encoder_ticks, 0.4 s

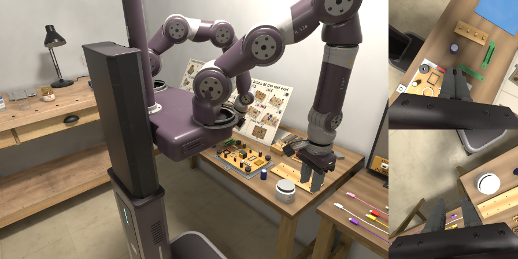R joints 52 50 -5 136 -38 -1 5, 239 -417 157, 0 1 -100, 32 95 1, 33. L joints -33 47 40 76 -23 39 -15, 353 63 93, -14 40 -91, 94 34 0, 5. Torso joints 821. Base. Camera -385 -696 678, 52 71 -47, 79 -61 -5
2644,2622,1989,3594,1610,2036,2101,33,1669,2585,2501,2917,1781,2497,1873,5,821,0,0,2048

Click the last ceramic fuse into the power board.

2643,2621,1990,3594,1611,2036,2101,33,1569,2643,2512,2872,1674,2456,1841,0,821,0,0,2048
